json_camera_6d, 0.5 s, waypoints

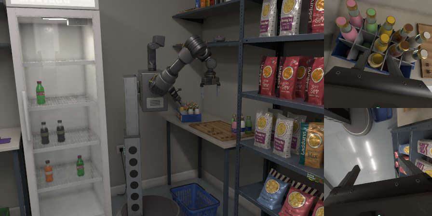R 317 -82 1893, 2 98 20, 91 -10 41, 110. L 210 -36 2950, 61 72 33, 28 19 -94, 52. Base. Camera 1499, -2 -98 -20
{"right": {"position": [0.317, -0.082, 1.893], "rotation": [-0.417, -0.171, 0.893, 0.909, -0.096, 0.406], "gripper": 0.110}, "left": {"position": [0.210, -0.036, 2.950], "rotation": [0.740, -0.667, 0.091, 0.283, 0.185, -0.941], "gripper": 0.052}, "base": [0.000, 0.000, 0.000]}

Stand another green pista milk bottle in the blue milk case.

{"right": {"position": [0.317, -0.082, 1.893], "rotation": [-0.417, -0.171, 0.893, 0.909, -0.096, 0.406], "gripper": 0.110}, "left": {"position": [0.233, -0.086, 2.919], "rotation": [0.750, -0.658, 0.075, 0.257, 0.184, -0.949], "gripper": 0.052}, "base": [0.000, 0.000, 0.000]}
